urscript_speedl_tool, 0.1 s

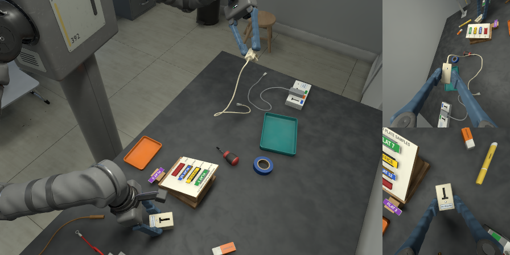R -93 760 298, 34 94 4, 14 0 -99, 38. L 190 513 751, 21 53 -82, -64 71 29, 23. Camera 792, 1 77 64, 100 -1 0

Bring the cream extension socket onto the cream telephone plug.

speedl(in_tool([0.101, -0.004, -0.247, 0.03, 0.09, -0.17]), a=5) # right
rq_move(196) # right
speedl(in_tool([0.000, 0.000, 0.000, 0.00, 0.00, 0.00]), a=5) # left
rq_move(255) # left
